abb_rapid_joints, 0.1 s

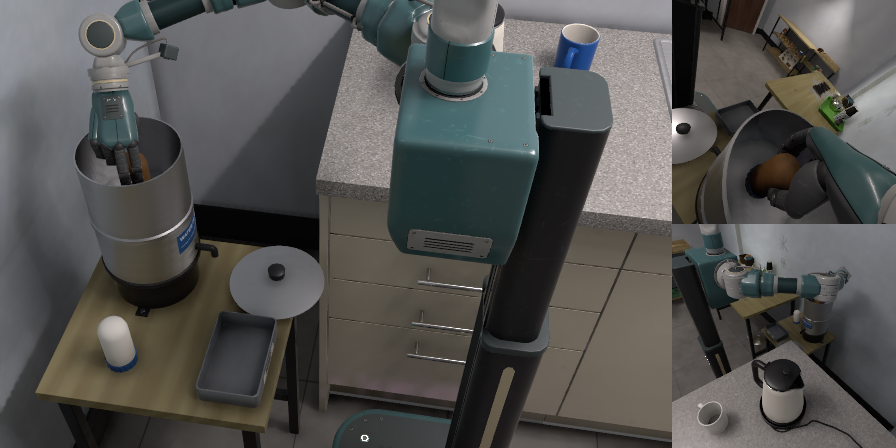R joints 89 41 -103 71 131 -73 -90, 565 -149 289, 1 0 -100, -33 94 0, 42, tips 16 19 124, 25 76 125, 6 76 125, -10 43 56, -22 41 51. Torso joints 769. Base. Camera 84 771 1189, 9 -68 -72, -99 -15 2
MoveAbsJ [88.8,41.4,-102.9,71.2,131.3,-72.8,-90.4], vmax, fine, tool0;
g_MoveTo 42.1;
Set_thumb [15.7,19.1,124.1];
Set_index [24.5,76.3,125.4];
Set_middle [5.9,75.9,125.3];
Set_ring [-9.9,42.7,55.9];
Set_little [-21.7,41.5,50.8];
Set_torso [768.9];
Set_base [0.0,0.0,0.0];

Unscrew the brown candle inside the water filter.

MoveAbsJ [87.8,31.4,-102.6,58.2,129.4,-92.3,-115.9], vmax, fine, tool0;
g_MoveTo 27.2;
Set_thumb [16.6,57.0,111.2];
Set_index [21.8,56.2,120.5];
Set_middle [5.8,55.9,118.3];
Set_ring [-10.1,42.9,55.5];
Set_little [-21.3,41.5,50.8];
Set_torso [769.9];
